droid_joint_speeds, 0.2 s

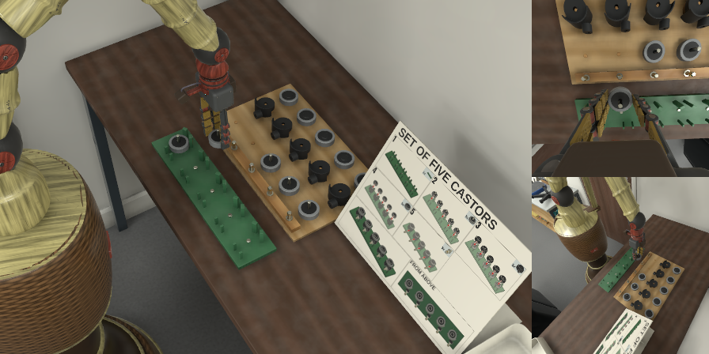R joints -25 18 35 99 0 28 7, 496 215 97, 1 0 -100, 30 -95 0, 48. Torso joints 257. Base. Camera 314 -1071 1491, 14 62 -77, 97 -23 -1

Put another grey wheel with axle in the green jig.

[-0.05, -0.34, 0.17, 0.45, 0.00, -0.29, 0.05, 0.71, 0.000, 0.000, 0.000, 0.00]
